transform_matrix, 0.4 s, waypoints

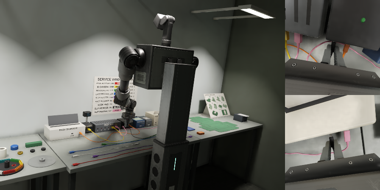R 493 -420 806, 31 1 -95, 7 -100 1, 11. L 507 -39 802, 15 2 -99, 7 -100 -1, 11. Base. Camera -1192 1019 1436, 81 -57 -17, -56 -82 10
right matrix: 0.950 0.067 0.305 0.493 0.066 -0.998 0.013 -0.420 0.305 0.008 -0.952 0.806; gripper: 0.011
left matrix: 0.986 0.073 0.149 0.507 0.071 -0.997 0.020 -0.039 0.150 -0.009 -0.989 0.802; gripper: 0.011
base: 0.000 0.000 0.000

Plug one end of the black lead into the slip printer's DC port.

right matrix: 0.951 0.064 0.301 0.510 0.062 -0.998 0.017 -0.420 0.302 0.002 -0.953 0.806; gripper: 0.000
left matrix: 0.983 0.075 0.168 0.527 0.073 -0.997 0.019 -0.038 0.169 -0.006 -0.986 0.802; gripper: 0.000
base: 0.000 0.000 -0.001
